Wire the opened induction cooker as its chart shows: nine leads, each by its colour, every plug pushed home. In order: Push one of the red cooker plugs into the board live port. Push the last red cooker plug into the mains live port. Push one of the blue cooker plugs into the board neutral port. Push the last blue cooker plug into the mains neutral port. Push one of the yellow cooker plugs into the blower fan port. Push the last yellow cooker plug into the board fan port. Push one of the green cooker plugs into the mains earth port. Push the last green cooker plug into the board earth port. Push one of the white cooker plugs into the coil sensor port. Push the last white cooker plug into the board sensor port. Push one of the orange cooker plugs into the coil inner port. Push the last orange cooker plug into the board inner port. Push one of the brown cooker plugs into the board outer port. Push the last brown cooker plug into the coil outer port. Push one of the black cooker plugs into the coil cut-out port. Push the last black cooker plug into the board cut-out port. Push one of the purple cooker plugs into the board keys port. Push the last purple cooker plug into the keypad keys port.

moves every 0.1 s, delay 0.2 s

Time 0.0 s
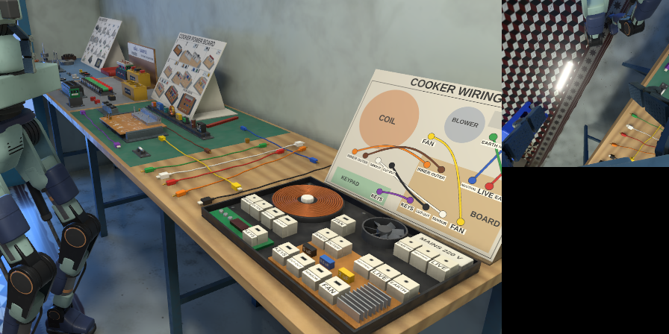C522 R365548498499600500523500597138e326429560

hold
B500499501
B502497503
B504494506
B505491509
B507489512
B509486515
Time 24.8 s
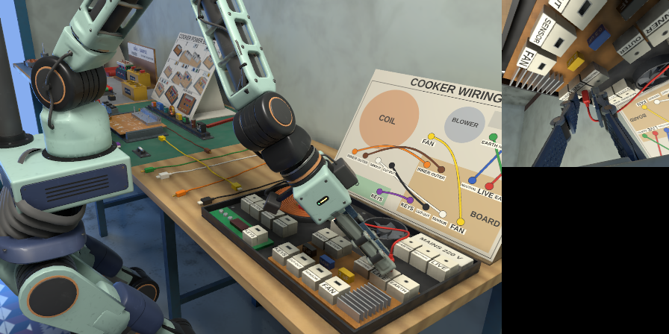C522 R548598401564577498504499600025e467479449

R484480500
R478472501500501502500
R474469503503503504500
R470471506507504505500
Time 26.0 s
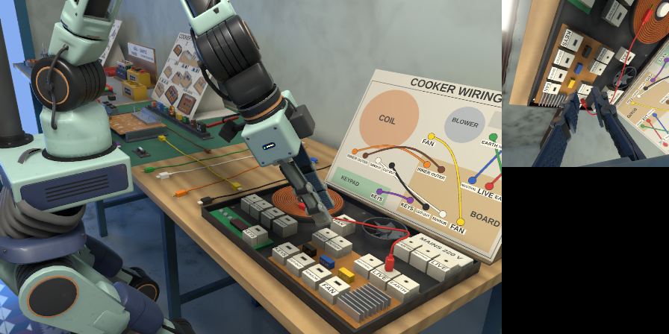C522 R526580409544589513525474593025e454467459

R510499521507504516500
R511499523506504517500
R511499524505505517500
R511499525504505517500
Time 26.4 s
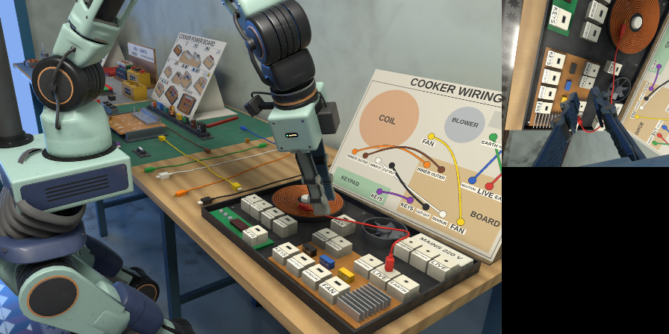C522 R529579418523595522538471588025e464472463

R511498525504505517500
R511498525503505517500
R511498525503505517500
R511498526504506516500
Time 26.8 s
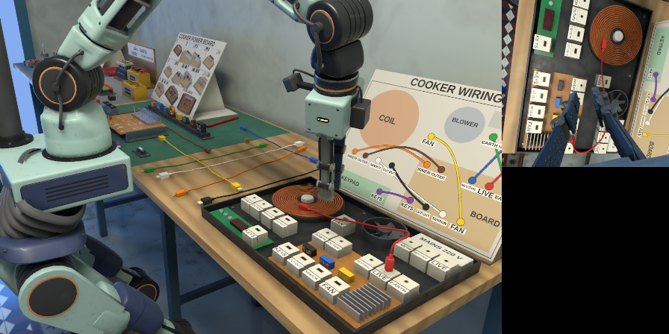C522 R534578429499597526551478583025e474481467

R510500526504506516500
R510501526504506516500
R510504526505507516500
R509508525505507515500
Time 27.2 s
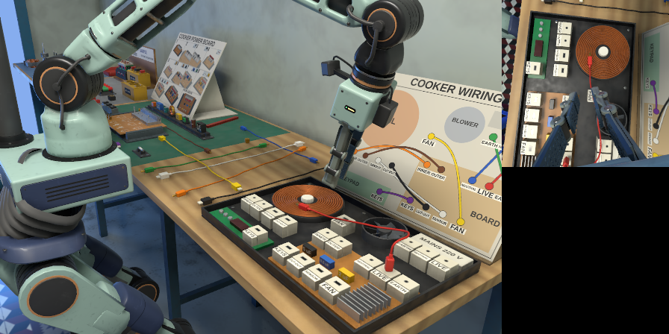C522 R538577440478593531562489577025e484494467

R506513522505506512500
R504518519504505509500
R501519512503504506500
R501516507502502503500
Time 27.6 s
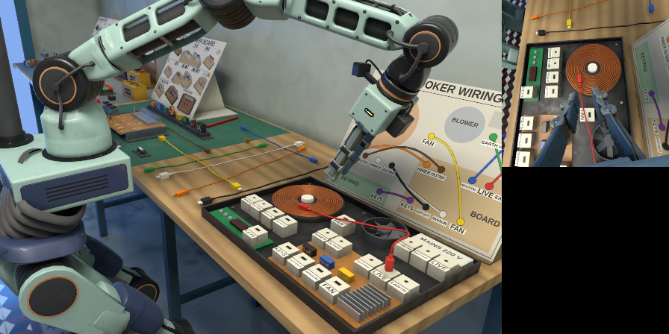C522 R541582450463584539571499571025e492508463

R500510503
hold
hold
R500500500
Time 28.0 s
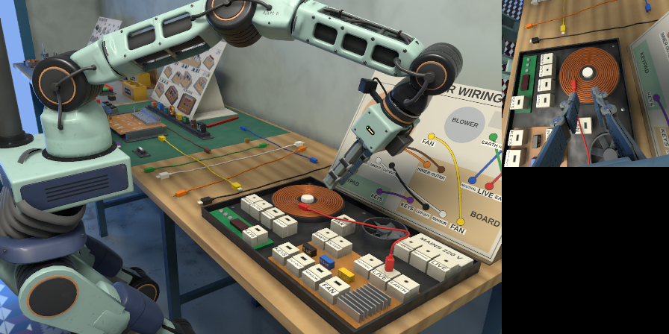C522 R542588453460582541573501569025e493512463

hold
R498501500501501501500
R494502501503502503500
R490504502504504504500
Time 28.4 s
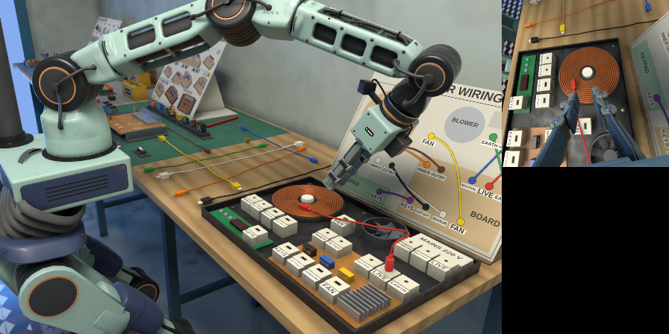C522 R541588453460581542573501568025e493511463

R486505502506505505500e499501498
R484507503507506506500e501504496
R482512503508506506500
R482516503508506506500
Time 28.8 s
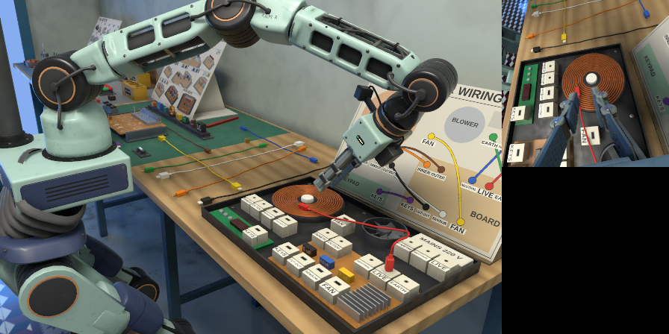C522 R536590454457575551578501563025e493512461

R484518502507506506500e499506487
R488520502505504504500e500507486
R493518501503502502500
R497514501502501501500
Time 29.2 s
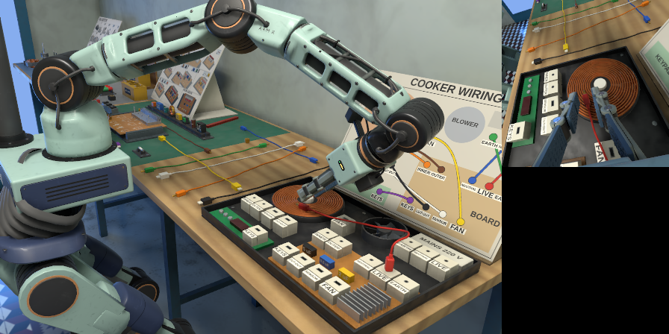C522 R529598455457565562582501557025e493515456

R499510500
R500506500
hold
hold
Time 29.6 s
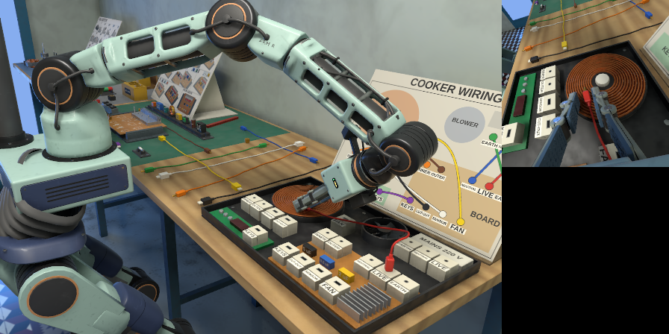C522 R528602455456564564583501556025e494518455

hold
R500500500500500500475
hold
hold
hold
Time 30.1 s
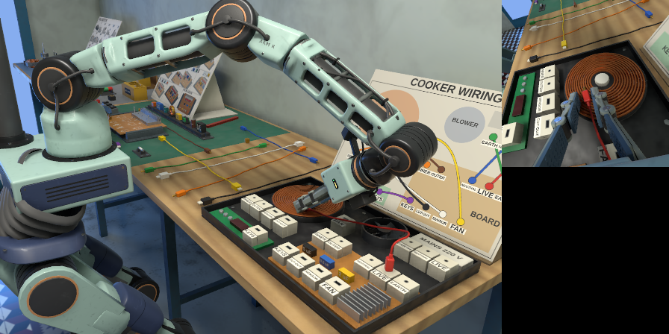C522 R528602455456564564583501556013e494518455

hold
hold
R500495499
R500485497499499499500
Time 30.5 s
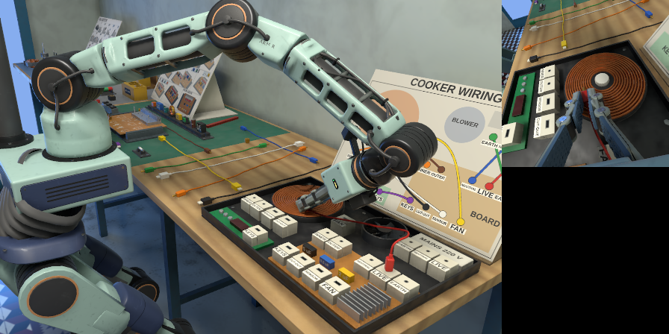C522 R528602455456564564583501556011e494518455

R501475492497496496500
R502468487496493493500
R503467482496490491500
R503468477495488488500
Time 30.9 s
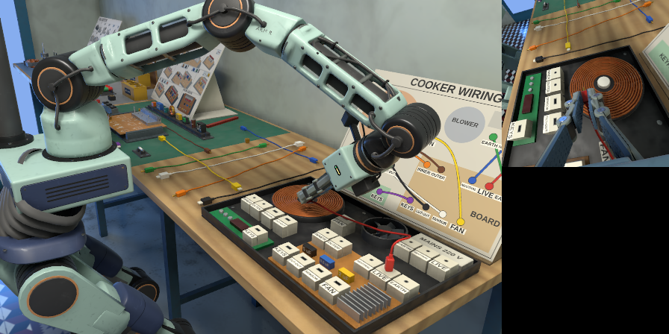C522 R528593452457568559580498560011e491510456

R503471475495488487500
R504474474496488486500
R505478473496488486500
R505479472496488485500
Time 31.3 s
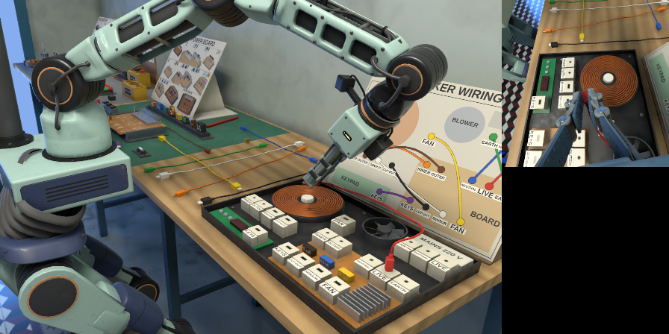C522 R530580441462580547566488574011e486500456

R506481472496488485500
R507484471496488486500
R508486471496487486500
R508489470496488485500
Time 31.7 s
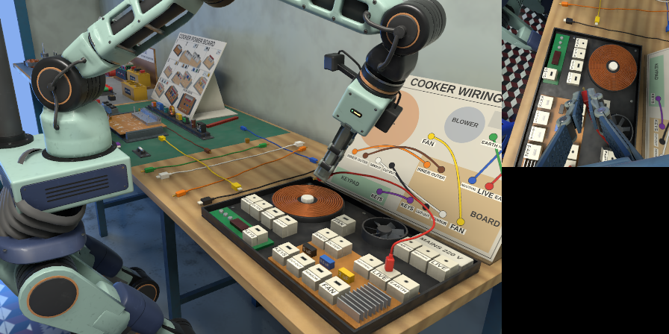C522 R533572429473589537548479585011e481493454

R509491469497488485500
R509494469497488485500
R510497469497488485500
R511498470497488485500
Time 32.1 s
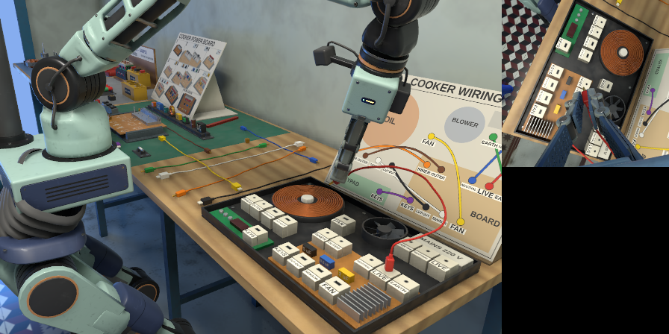C522 R537568416488595529526475593011e477489450

R512500471497488485500e495498490
R513501473498488485500
R514502476498489485500
R516503478498489484500
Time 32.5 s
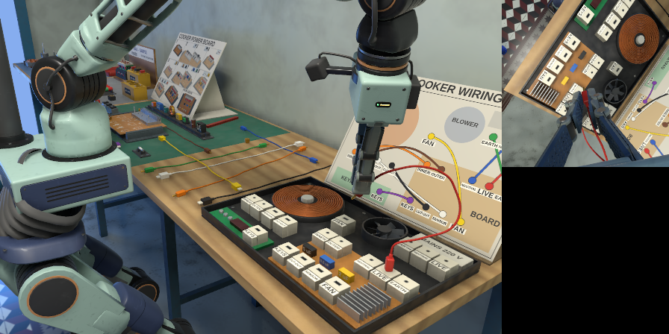C522 R542568404504597525503474597011e475489445

R517504483498488484500
R518504488498488484500
R519505493498489485500
R521506498497489484500
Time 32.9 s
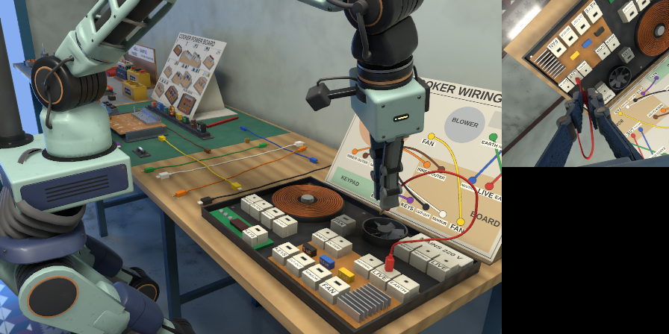C522 R549569396522594526480479596011e472489439

R523508502497489484500
R524508506498489484500
R524512508499489485500
R524517508499488485500
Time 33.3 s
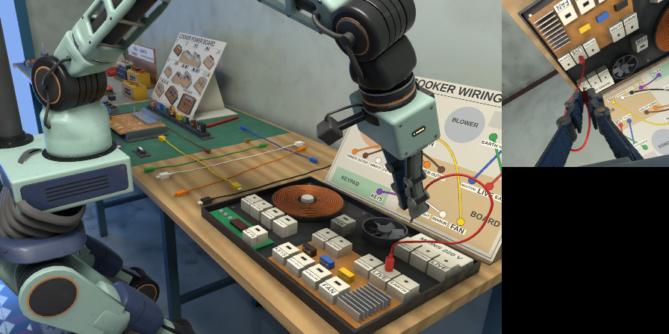C522 R559572397539588528460489591011e470489436

R521526508499490487500
R517536507500494491500
R515537508500497495500
R516529509
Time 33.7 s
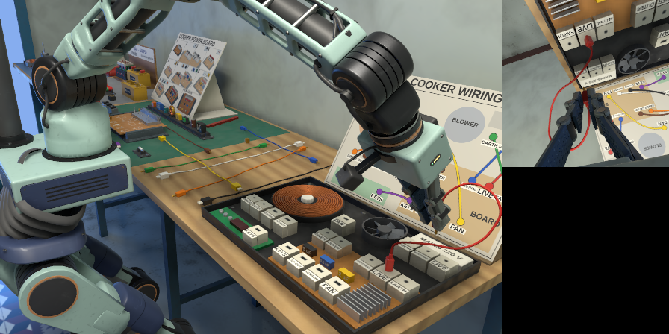C522 R568584400550580534446498584011e472495431

R515518510
R512509509
R507504505
R503501502
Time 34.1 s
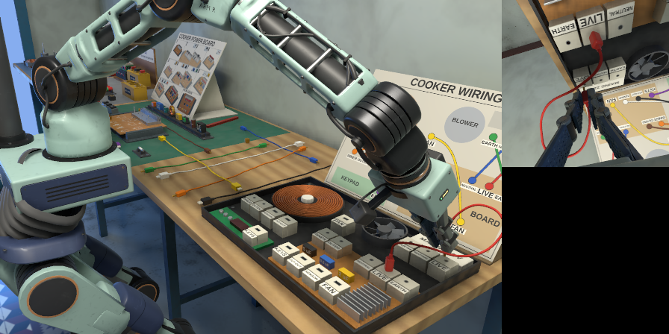C522 R574593404550579534445499583011e476501430

hold
hold
hold
R500504500501500500500
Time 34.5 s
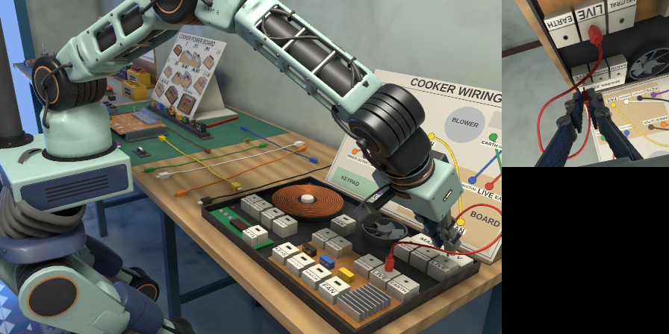C522 R575593405551579534445499583011e476502431

R500507501502500500500
R500507501502500500500
R500505500
R500505500
R500506500
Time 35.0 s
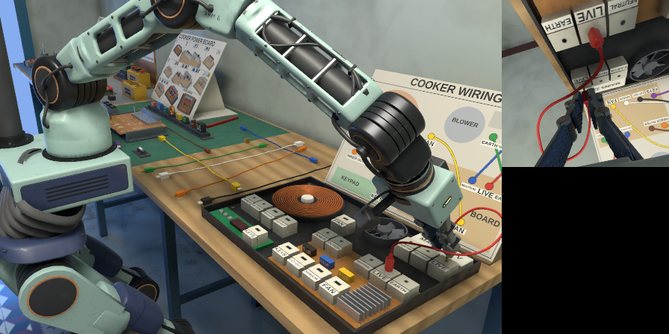C522 R575595405551578536445497583011e477504429

R500508500
R500511500
R501513500
R501514500
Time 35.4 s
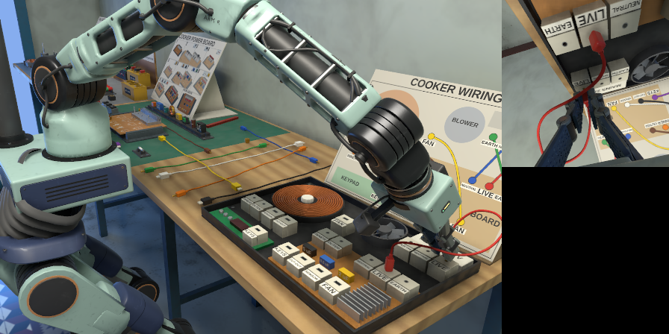C522 R575597405551578536445497583011e477505429

R501514500
hold
R500505500
R500500500
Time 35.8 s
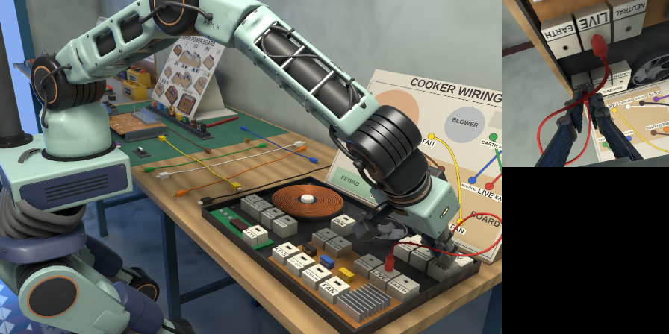C522 R575598405551578537445497583011e477506428

hold
hold
R500500500500500500514
hold
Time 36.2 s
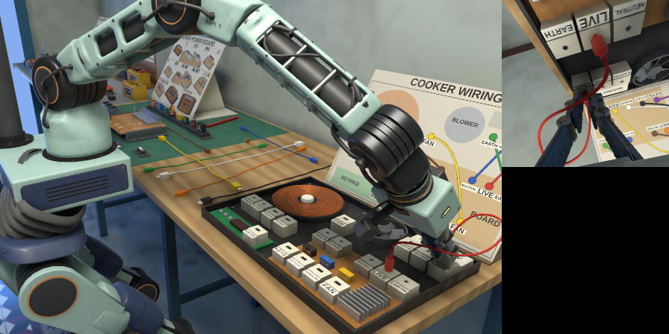C522 R575598405551578536445497583011e477505429

hold
hold
R499498500
R495491497500499500500
